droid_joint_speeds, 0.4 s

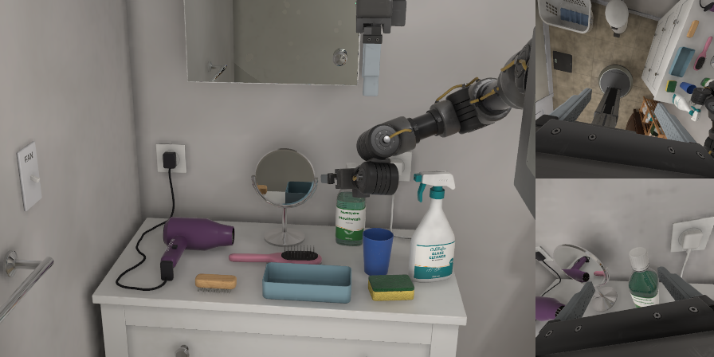R joints 13 67 -35 104 -68 -98 -5, 407 -671 206, 31 -89 -33, -95 -32 -4, 110. L joints 155 -8 -116 96 -41 60 -153, 382 -61 586, 0 0 -100, 0 -100 0, 110. Torso joints 921. Camera 412 950 800, 11 -93 -35, -99 -12 0

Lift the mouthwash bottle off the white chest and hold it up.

[0.53, -0.10, -0.79, -0.43, -0.12, 0.04, 0.42, 0.00, 0.00, 0.00, 0.00, 0.00, 0.00, 0.00, 0.00, 0.00, 0.000]
